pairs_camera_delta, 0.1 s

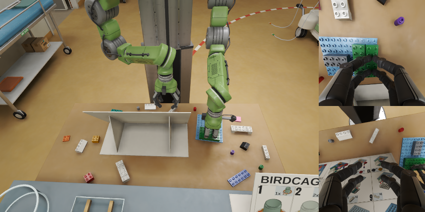R 36 -13 890, 7 68 73, 98 10 -18, 43, tips 19 -30 146, 18 29 146, -18 29 146, -18 -30 146. L 238 130 893, 7 68 73, -19 73 -66, 0, tips 19 8 147, 18 -8 146, -18 -8 146, -18 9 147. Base. Camera 802, -7 -68 -73

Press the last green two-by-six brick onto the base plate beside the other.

R: position x=+0 y=+0 z=+0 rotation rx=+0.0 ry=+0.0 rz=+0.0 grip=-1 index index_x=+0 index_y=+0 index_z=+0 middle middle_x=+0 middle_y=+0 middle_z=+0 ring ring_x=+0 ring_y=+0 ring_z=+0 | L: position x=+1 y=+7 z=+10 rotation rx=+0.0 ry=-0.1 rz=-0.1 thumb thumb_x=+0 thumb_y=+0 thumb_z=-1 index index_x=+0 index_y=+1 index_z=+0 middle middle_x=+0 middle_y=+0 middle_z=+0 ring ring_x=+0 ring_y=-1 ring_z=+0 | base forward=+0 left=+0 turn_left=+0.0
